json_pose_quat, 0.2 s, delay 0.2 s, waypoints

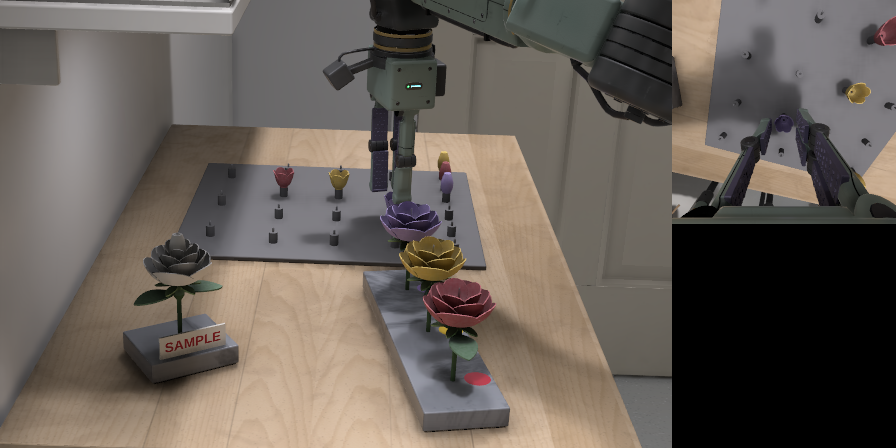R 641 -54 906, 0 0 -100, 29 -96 0, 31. Base. Camera 702 1134 1327, 0 -93 -37, -100 -1 3
{"arm": {"position": [0.641, -0.054, 0.906], "rotation": [0.001, 0.989, 0.146, -0.001], "gripper": 0.031}, "base": [0.000, 0.000, 0.000]}

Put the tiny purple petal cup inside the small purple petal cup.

{"arm": {"position": [0.641, -0.054, 0.902], "rotation": [0.000, 0.989, 0.151, 0.004]}}
